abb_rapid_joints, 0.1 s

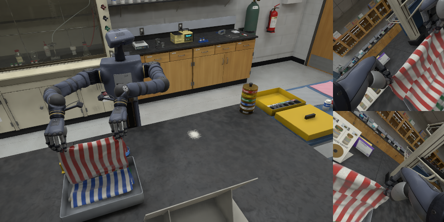R joints 93 35 -76 63 -120 56 -151, 785 -259 288, 31 2 -95, 95 4 31, 0, tips 14 36 125, 22 51 126, 4 51 126, -13 48 122, -28 49 109. L joints 93 6 -74 58 47 -64 44, 752 -31 290, 30 -6 -95, -93 20 -31, 0, tips 13 -38 125, 17 -51 126, 3 -53 125, -13 -47 121, -28 -49 110. Torso joints 726. Base. Camera 1571 98 899, -84 12 -52, 17 98 -5
T_ROB_R: MoveAbsJ [93.5,35.2,-75.8,62.7,-119.5,55.6,-150.8], vmax, fine, tool0;
T_ROB_R: g_MoveTo 0.0;
T_ROB_R: Set_thumb [14.3,36.5,124.9];
T_ROB_R: Set_index [21.9,51.2,125.9];
T_ROB_R: Set_middle [4.4,51.3,126.4];
T_ROB_R: Set_ring [-12.6,47.5,122.2];
T_ROB_R: Set_little [-27.9,49.2,109.2];
T_ROB_L: MoveAbsJ [93.1,5.9,-73.5,58.5,47.5,-63.6,43.5], vmax, fine, tool0;
T_ROB_L: g_MoveTo 0.0;
T_ROB_L: Set_thumb [13.4,-38.1,125.2];
T_ROB_L: Set_index [16.8,-51.1,125.6];
T_ROB_L: Set_middle [2.9,-52.6,125.5];
T_ROB_L: Set_ring [-12.5,-46.8,121.4];
T_ROB_L: Set_little [-27.9,-49.3,109.5];
Set_torso [726.5];
Set_base [0.0,0.0,0.0];

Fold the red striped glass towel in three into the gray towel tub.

T_ROB_R: MoveAbsJ [91.2,34.0,-76.2,60.7,-122.6,50.2,-149.4], vmax, fine, tool0;
T_ROB_R: Set_thumb [17.6,60.8,115.8];
T_ROB_R: Set_index [19.6,36.8,119.7];
T_ROB_R: Set_middle [4.8,44.4,122.7];
T_ROB_R: Set_ring [-12.5,47.6,121.9];
T_ROB_R: Set_little [-27.8,49.9,109.2];
T_ROB_L: MoveAbsJ [91.7,6.1,-75.7,57.0,45.1,-58.1,45.2], vmax, fine, tool0;
T_ROB_L: Set_thumb [17.8,-64.2,114.7];
T_ROB_L: Set_index [19.3,-36.3,119.6];
T_ROB_L: Set_middle [4.1,-46.2,122.6];
T_ROB_L: Set_ring [-12.5,-46.5,121.2];
T_ROB_L: Set_little [-27.8,-50.2,109.5];
Set_torso [727.9];
